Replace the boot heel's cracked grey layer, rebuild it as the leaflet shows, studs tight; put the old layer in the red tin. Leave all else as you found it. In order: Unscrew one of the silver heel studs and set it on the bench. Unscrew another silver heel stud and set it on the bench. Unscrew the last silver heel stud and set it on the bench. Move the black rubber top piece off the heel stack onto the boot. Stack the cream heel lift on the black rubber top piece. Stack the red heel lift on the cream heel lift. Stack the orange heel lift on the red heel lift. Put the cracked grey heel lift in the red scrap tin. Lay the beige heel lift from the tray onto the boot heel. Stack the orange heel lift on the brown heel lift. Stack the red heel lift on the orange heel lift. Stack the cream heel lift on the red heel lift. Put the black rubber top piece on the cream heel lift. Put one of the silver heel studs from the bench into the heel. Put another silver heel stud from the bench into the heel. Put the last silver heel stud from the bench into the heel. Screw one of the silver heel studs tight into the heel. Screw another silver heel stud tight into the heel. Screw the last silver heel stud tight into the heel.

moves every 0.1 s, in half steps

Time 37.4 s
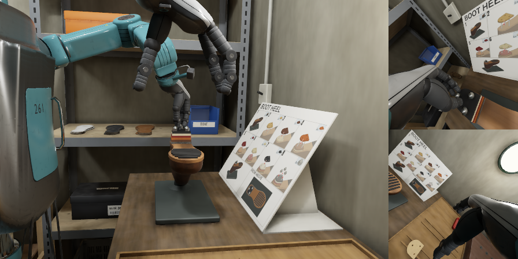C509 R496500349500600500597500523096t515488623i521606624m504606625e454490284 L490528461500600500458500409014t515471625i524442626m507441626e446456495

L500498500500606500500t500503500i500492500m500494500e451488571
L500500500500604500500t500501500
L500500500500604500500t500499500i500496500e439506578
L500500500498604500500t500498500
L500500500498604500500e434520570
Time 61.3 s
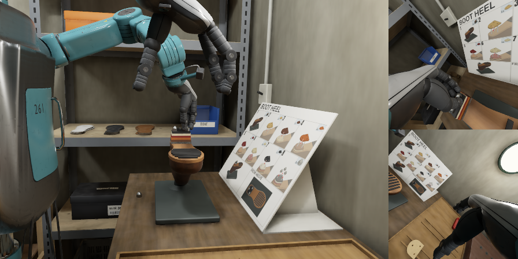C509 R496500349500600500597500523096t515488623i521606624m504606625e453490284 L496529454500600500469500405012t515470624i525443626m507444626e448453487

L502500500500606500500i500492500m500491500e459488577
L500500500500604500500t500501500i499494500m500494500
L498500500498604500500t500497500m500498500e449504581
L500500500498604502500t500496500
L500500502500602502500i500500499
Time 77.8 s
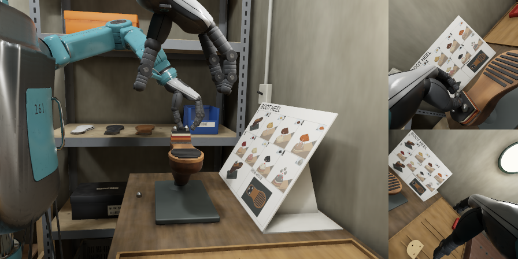C509 R496500349500600500597500523096t515488623i521606624m504606625e453490284 L496528454500600501400500497019t516470624i524436626m506436625e433457513

L502500502498586502500
L502500500498574500500e483514521
L502500500498570500500e493532518
L502500500498570500500e503564520
L502500500500572500500e513584513
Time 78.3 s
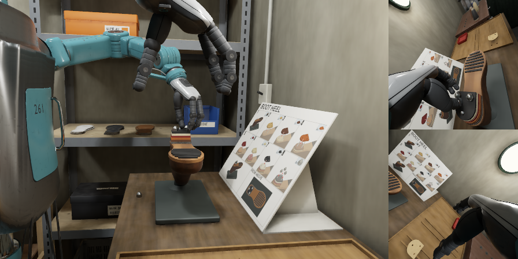C509 R496500349500600500597500523096t515488623i521606624m504606625e454490284 L496528454500600500424500565019t515470624i524436626m506436625e429466521

L502500500500580500500e522592501
L500502502500592500500
L498502500500602500500
L500500498500606500500
L500500498502606500500
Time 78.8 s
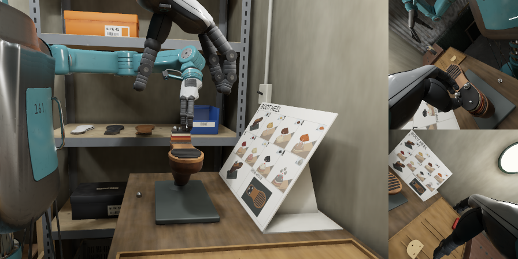C509 R496500349500600500597500523096t515488623i521606624m504606625e454490284 L496528454500600500495500600020t515470624i524436626m506436625e439482513

L500500500502606500500e564500412
L500502500502594500500t500496500i500506500m500505500
L500504500502568500500
L500508500502540500500t500496500i500507499m500506499
L500504500504518498500t500501500i500507500m500506500e511492481
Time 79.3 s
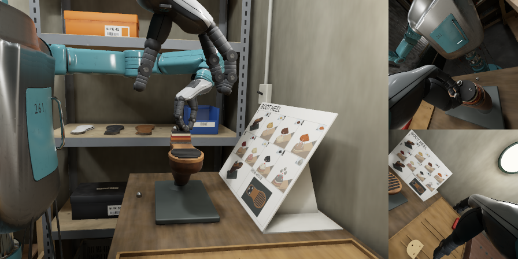C509 R496500349500600500597500523096t515488623i521606624m504606625e453490284 L495529454500600498569502572012t515468624i524441626m506441625e451483496

L500502500i500504500m500505500
Li500500499m500505500
Lt500494499i499502499m500500499
L502502504502478500500t501490497i499504498m500501498
L502502502502436500500t501487496i499506498m499503497
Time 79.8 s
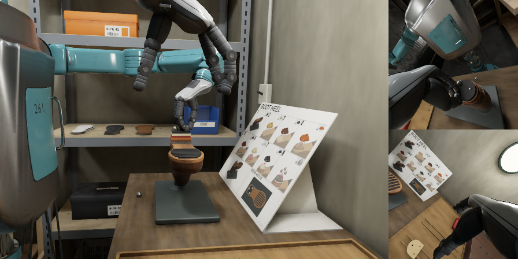C509 R496500349500600500597500523096t515488623i521606624m504606625e453490284 L495529454500600500567500575009t515468624i524443626m507443625e451482497

L502504502500402500500t501489497i499507498m499505498e446498590
L502502502498388498500
L502502500500384500500t502491498m500505498
L504502502500384500500i498505498e432470569
L502502502498392498500e441448550
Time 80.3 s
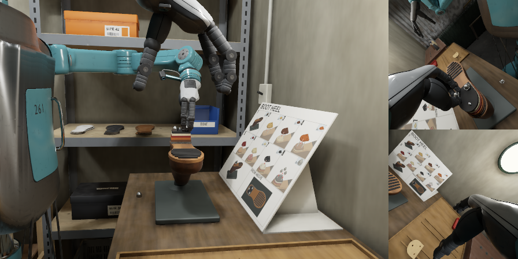C509 R496500349500600500597500523096t515488623i521606624m504606625e454490284 L496529454499600502486498599007t514467624i525445625m506444625e435479518

L502504502498406498500
L502504502498416498500
L502502502498420498500
L500504502500422500500e498488500
Re500500500 L500504502500422500500e512520497
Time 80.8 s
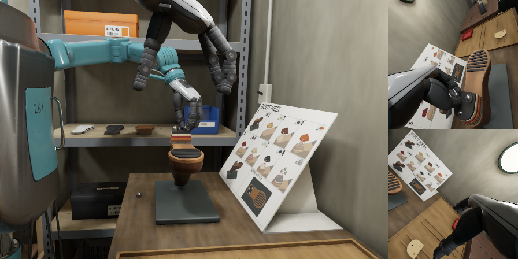C509 R496500349500600500597500523096t515488623i521606624m504606625e454491284 L496529454500600500415500552007t515467624i524444625m506444625e429469521

L502504502500414500500
L500502502500402498500
L500502502502392498500
L502504502500388500500
L500502502500388500500e565490416
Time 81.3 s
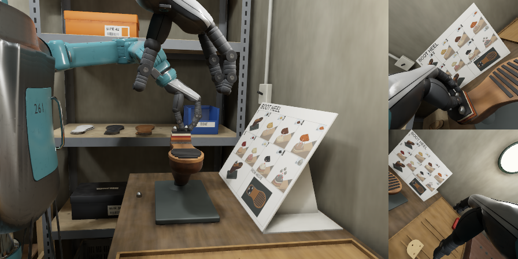C509 R496500349500600500597500523096t515488623i521606624m504606625e453490284 L496529454500600500403500475008t515467624i524444625m506444625e440470511

L500502502502386500500e560488410
L500504500504386500500e552470402
L500502500502386500500e538458399
L498502502502386500500t504489497e530468406
L498502502502388502500e521478416
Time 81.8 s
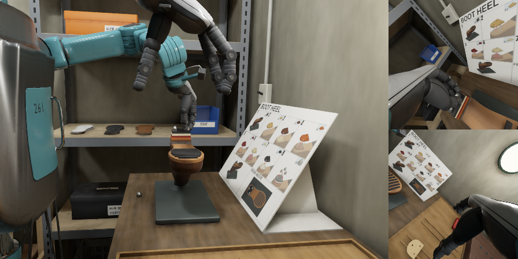C509 R496500349500600500597500523096t515488623i521606624m504606625e453490284 L496529454501600500483500402008t515467624i524445625m506444625e452463487

L500500500500422500500t501495498i499502499m500502499e512484441
L500496500500478500500t499500500i500499500m500499500
L500494502500536500500t499501500i500499500m500499500
L502496502500578500500t499502500i500499500m500498500
L502498500500600500500t500501500i500498500m500498500e471468554
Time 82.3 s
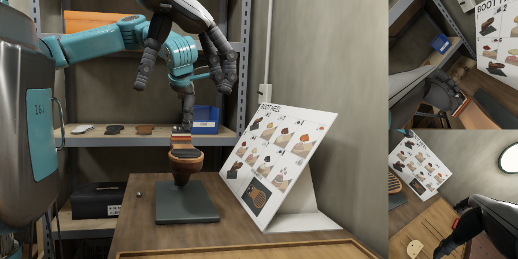C509 R496500349500600500597500523096t515488623i521606624m504606625e454490284 L496529454500600500488500401012t515470625i524443625m506443625e451459484

L500498500500604500500t500502500i500497500m500497500
L500498500500604500500t500503500i500496500m500496500
L500502500500606500500e455492579
L500500500498606500500t500500499i500496500m500497500
L500500500498604500500t500498500i500497500m500498500
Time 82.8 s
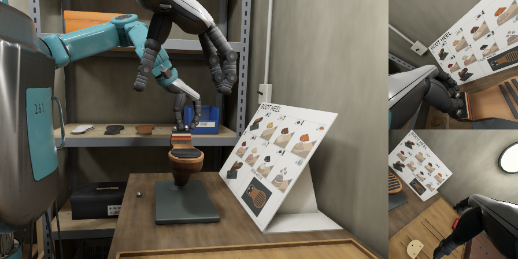C509 R496500349500600500597500523096t515488623i521606624m504606625e453490284 L496528454500600501411500454019t515473624i524438625m506438625e441455503

L500498500498604500500m500498500e445516576
L500500500500606500500t500499500
L500500500500598500500
L502500500498584500500
L502498500498574500500
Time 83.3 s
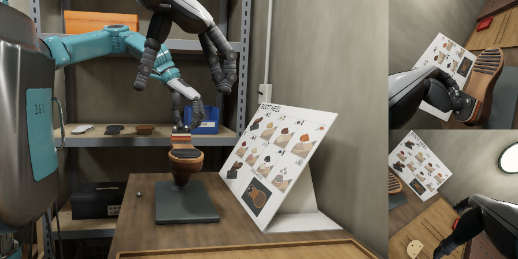C509 R496499349500600500597500523096t515488623i521606624m504606625e454490284 L495528454500600501409500541019t515471624i524436625m506436625e429460518

L504498500498572500500
L502500500498572500500e507556514
L502502500500574500500e513580511
L500502502500584500500e526588496
L500502500500596500500
